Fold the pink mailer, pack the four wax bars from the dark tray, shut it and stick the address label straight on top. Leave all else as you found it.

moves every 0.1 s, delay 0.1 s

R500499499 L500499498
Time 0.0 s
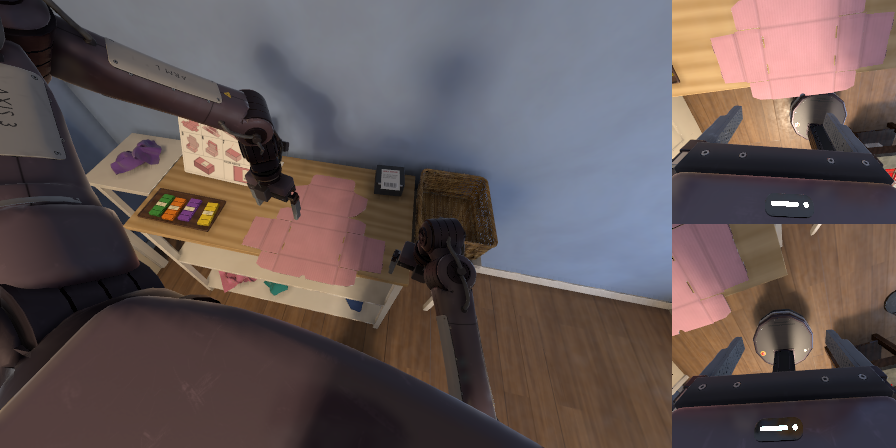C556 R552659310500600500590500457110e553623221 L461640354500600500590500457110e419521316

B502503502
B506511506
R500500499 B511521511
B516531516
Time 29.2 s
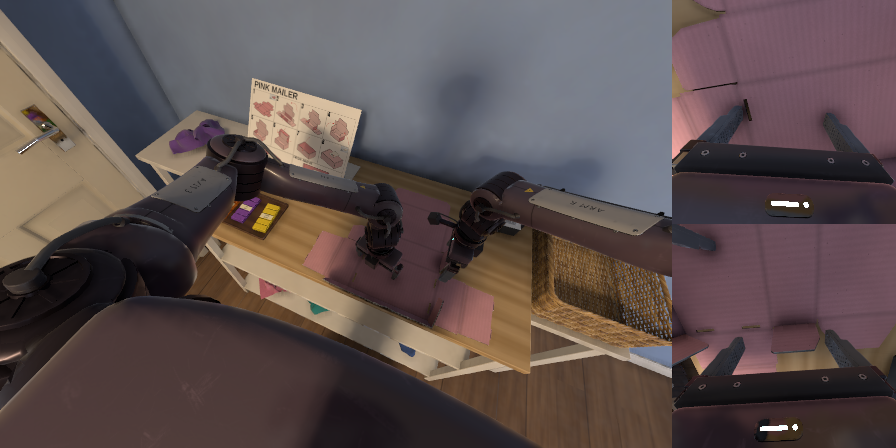C556 R580663325500600501542500591109e601554266 L532673328509599511578500437109e459574326

R497498494
R496496489499500500500
R495491486497500501500
R493488484495500502500
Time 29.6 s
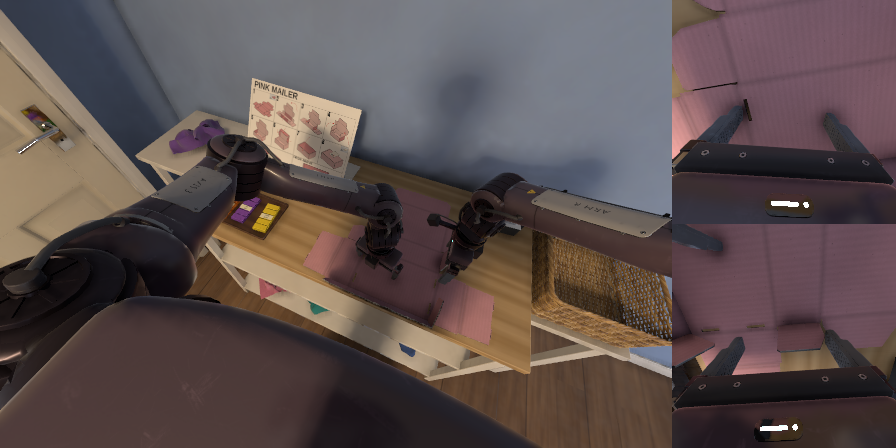C556 R579661323500600500542500591110e603552264 L532673328509599511578500437109e459574326

R492488482494500503500
R491490481494500503500
R491493479493499503500
R491496477493499503500
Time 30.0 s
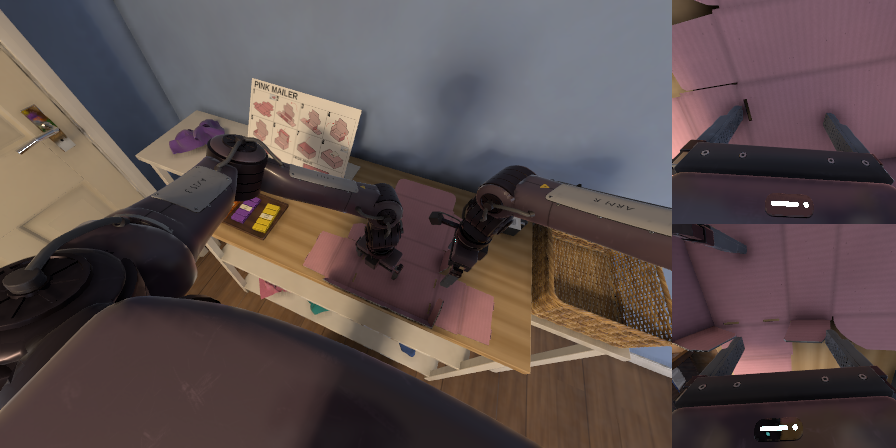C556 R576655317498600496542505591110e606549262 L532673328509599511578500437109e459574326

R490499476493500503500
R490503476494500503500
R490509476499500501500
R491513477503500498500
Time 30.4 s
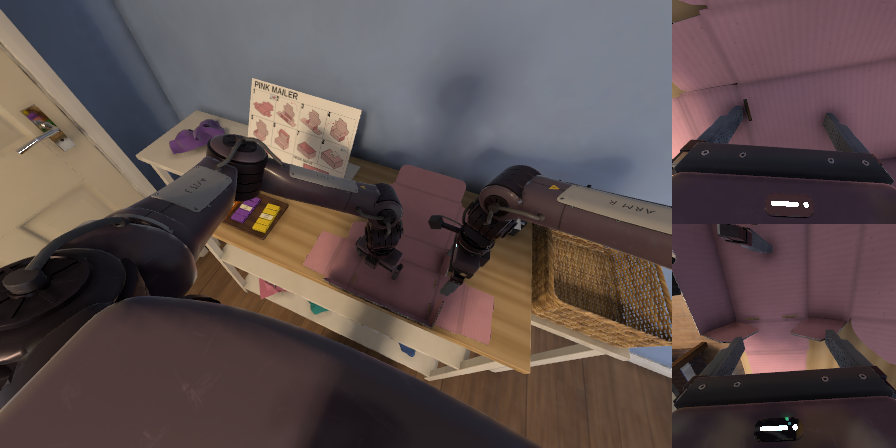C556 R572652310496600494542507590109e610548258 L532673328509599511578500437109e459574326

R494515482503499498500
R497514490501499500482
R499514495498500501500
R499514497497500501464 L498513498500501501460
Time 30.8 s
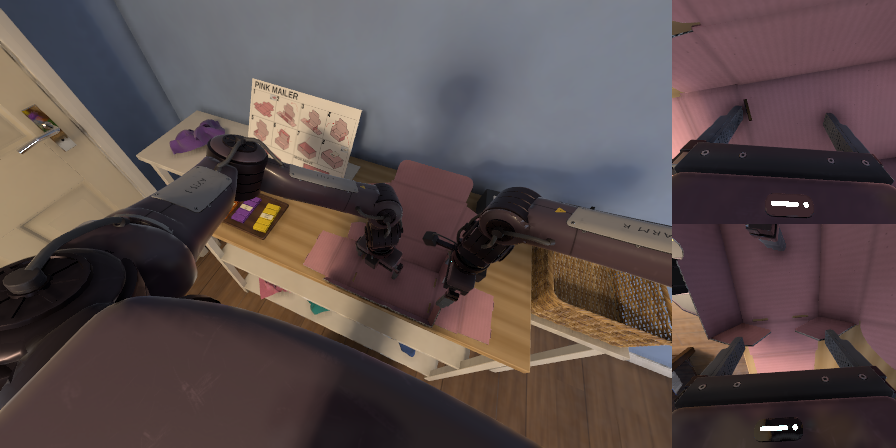C556 R570654306501600503542497591108e612549256 L532674329509599511578500437109e459574327

R499516496 L495501500500502500460
R498518496497500502460 L489488503501505499460
R498519495497500502460 L480481510503516495500
R498519496497500501467 L474481515505528490460e444478503
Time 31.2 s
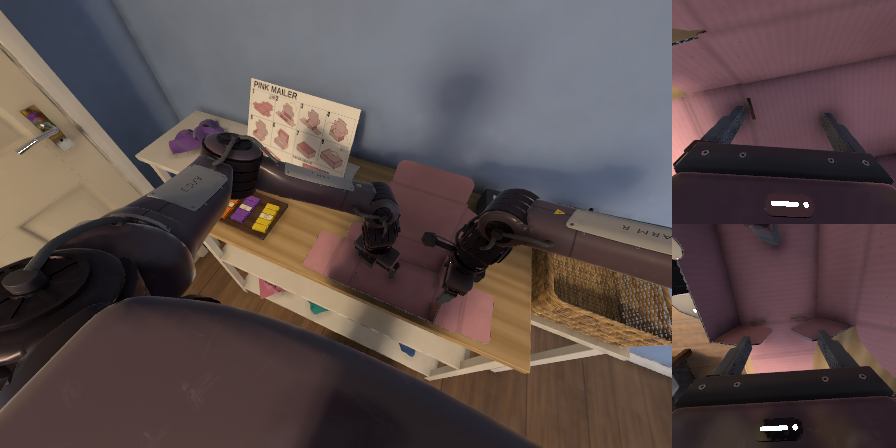C556 R569654306501600505542495591074e611549255 L529670329512599512573499432090e450571328

R499518497497500501500 L470486517506533487460e436479496
R499516498498500501500 L470488518507535487460e438480490
L470489518507536487460
L472489519507536487460
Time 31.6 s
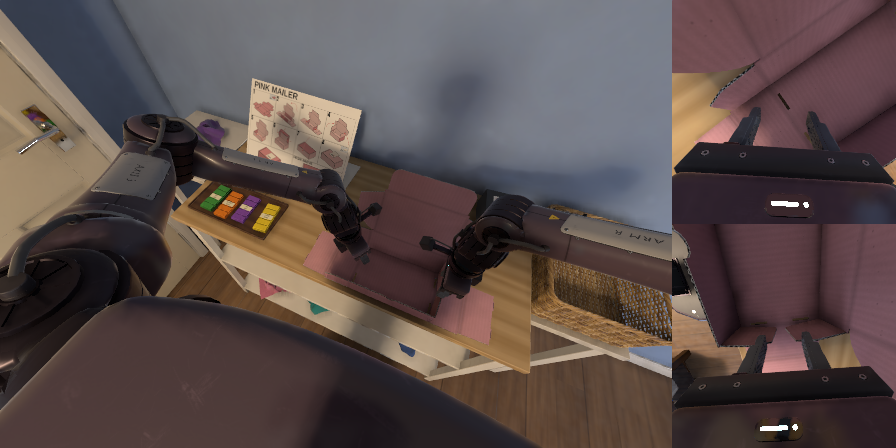C556 R570656306502600505542494590046e612550256 L516664337535593509531498405047e424562324

L472490519507535487460
L473490519507534487500
L480493524506529489500
L490495530504522492500
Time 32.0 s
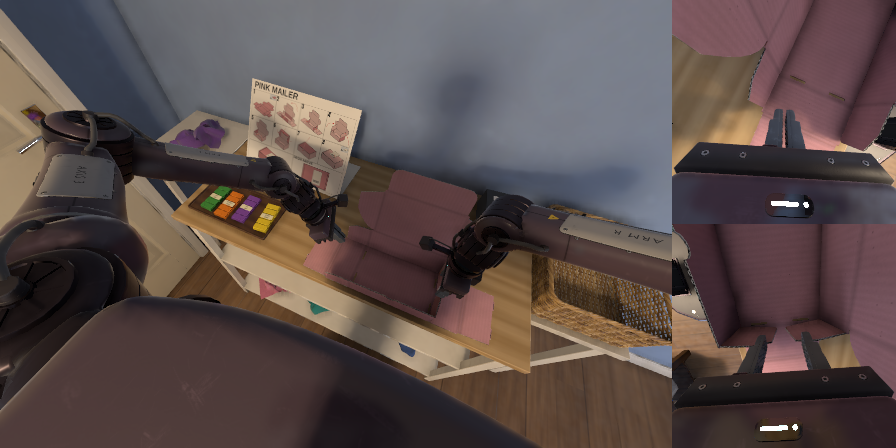C556 R570656306502600505542495591046e612550256 L504659346554584495480507402000e412559319

L499499527502512496500
L505502521501504499500e516500510
L505502511
L503500504
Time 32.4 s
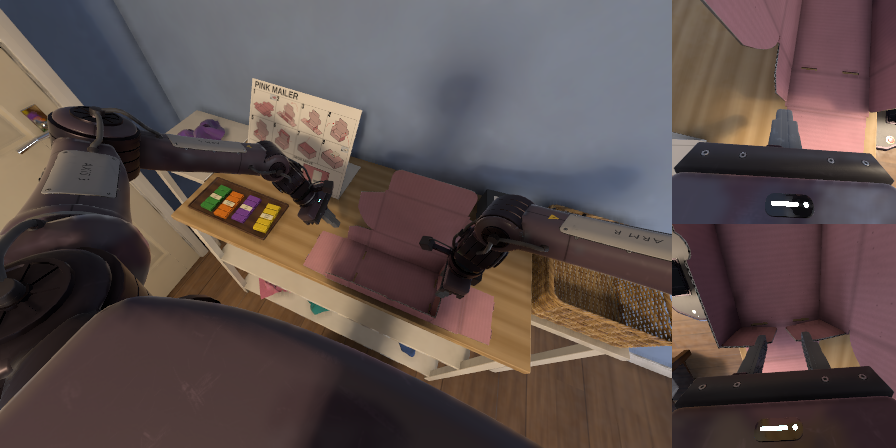C556 R570656305502600505542495591046e612550256 L503659356557581489465512407000e417558322

hold
hold
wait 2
L502502501
hold
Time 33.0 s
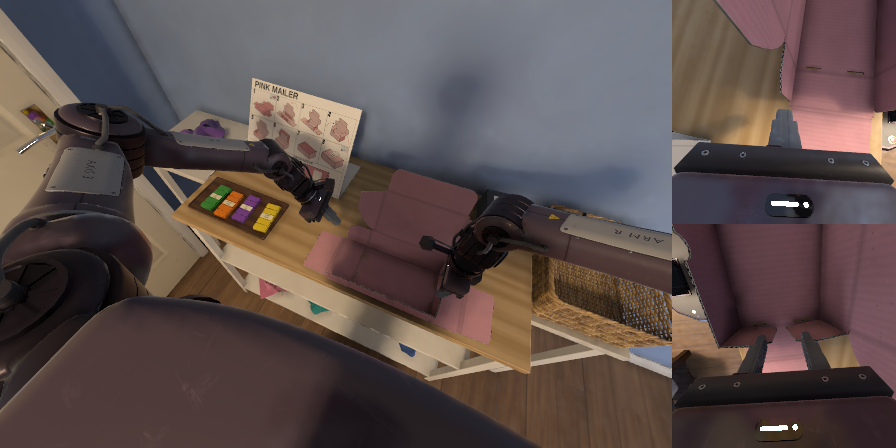C556 R570656306502600505542495591046e612550256 L503659357557581489465512407000e418558322

hold
L502500500
hold
R501515498498499501495
R501515498497499502500
R501516497495500503489e494506507
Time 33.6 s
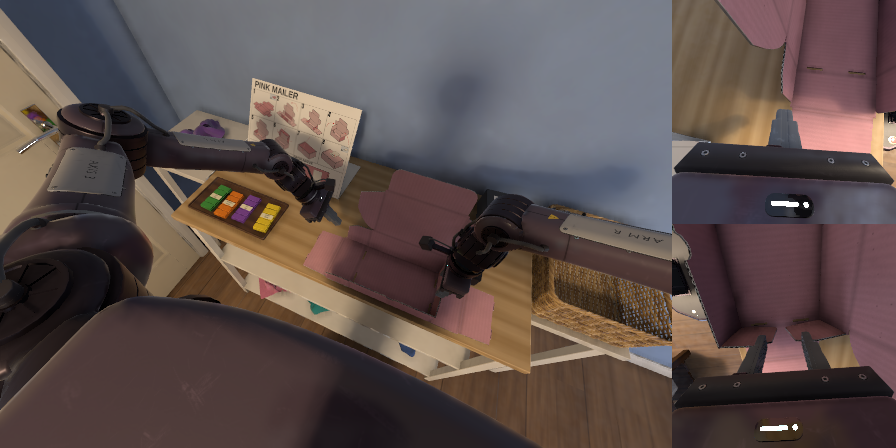C556 R570656306502600504542496591046e612550256 L504659357557581489465512407000e418559322

R501518496494500503500
R501518497494500503483
R501516497493500503500
R501514497493500503500
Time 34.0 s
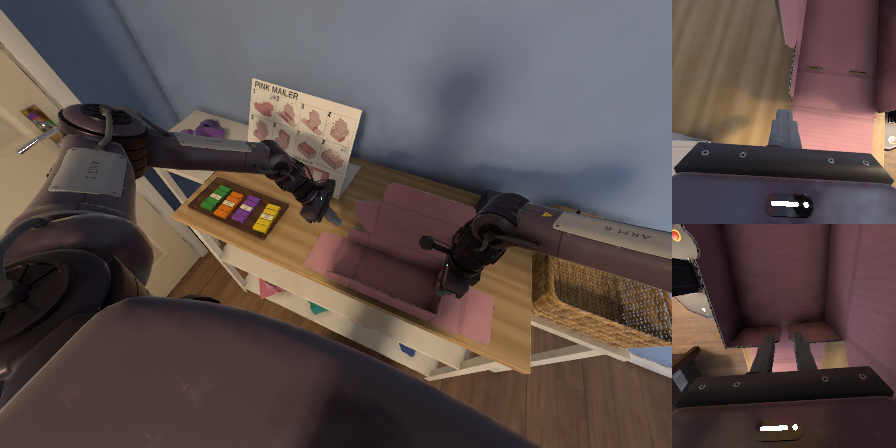C556 R569659304498600496542504591025e610551257 L504660357557581489465512407000e418559322

R502514497495500503500
hold
hold
hold
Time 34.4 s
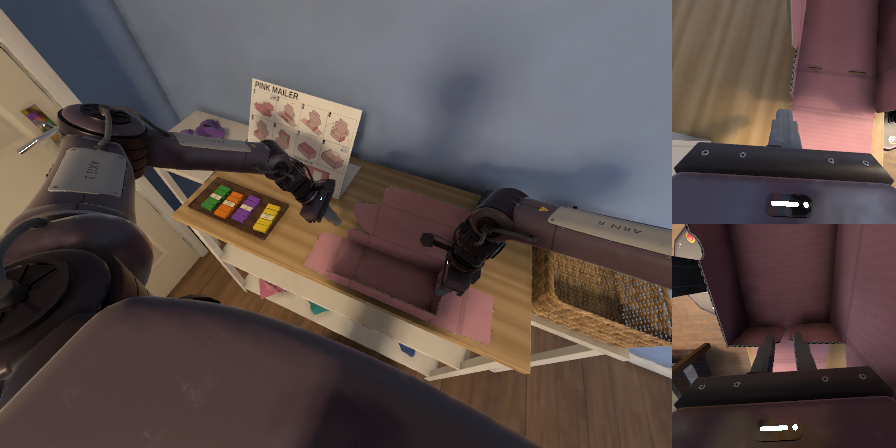C556 R569659304495600492542509590024e609551258 L504660357557581489465512407000e418559322

R503513499502500499500 L509502507
R503512500504500498500 L518505512
L529508501
L533509484
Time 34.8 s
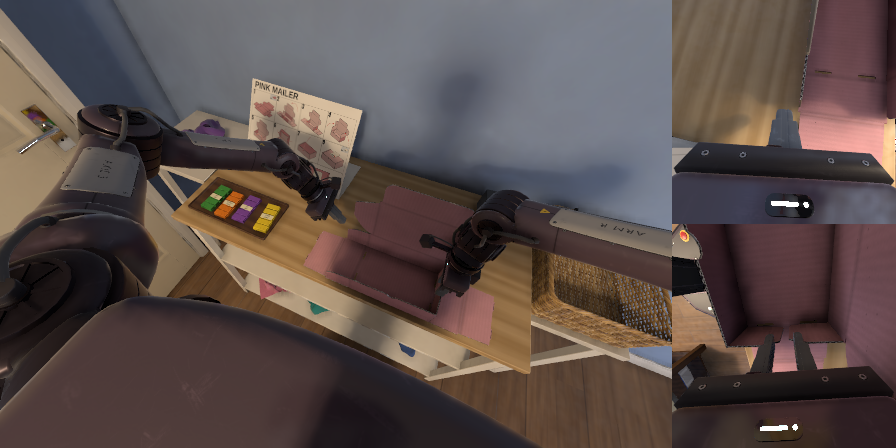C556 R569659304497600495542505591025e610551258 L511662359557581489465511407000e424561324

L517506474501499500500
L498501471503497499500
L492499470506495498500
L497499469509494498500
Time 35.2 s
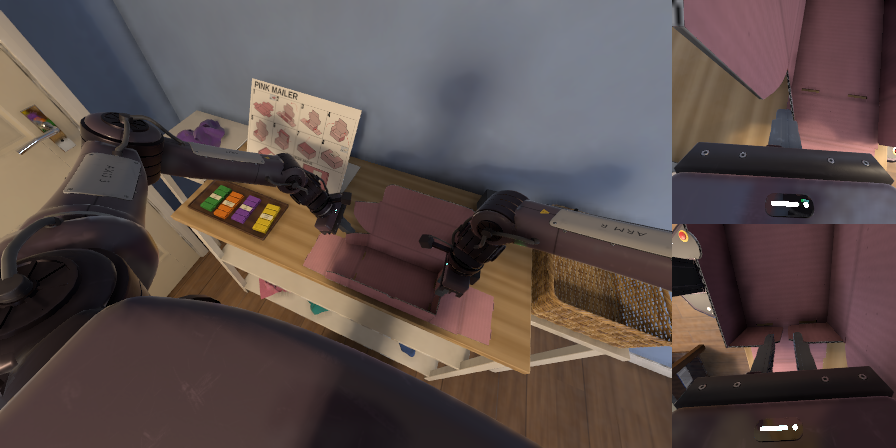C556 R569659304498600495542505591025e610551258 L513663347559581495470517406000e418563321

L508499469512493500500e488501493
L517499471515493503500
L524500476516494505500
L527501482514495507500
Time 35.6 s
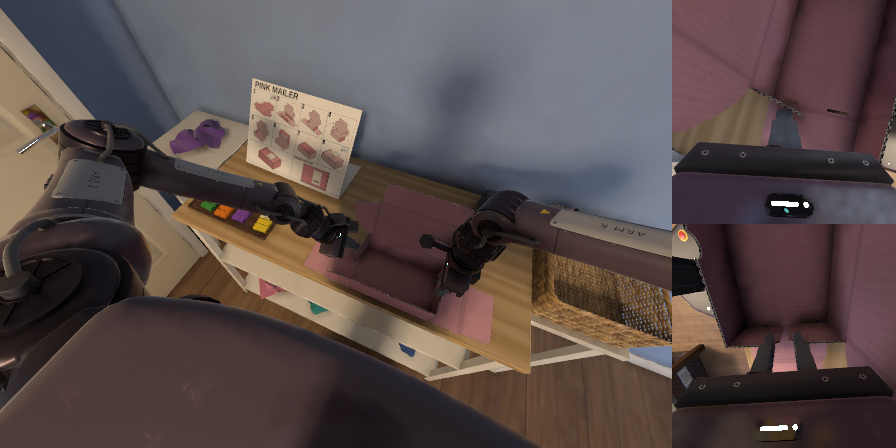C556 R569659305497600495542505591025e610551258 L519662335556581519478536409000e417564320

L528500489513496508500
L527500496511497508500
L525501502508498507500
L523501506506499506500
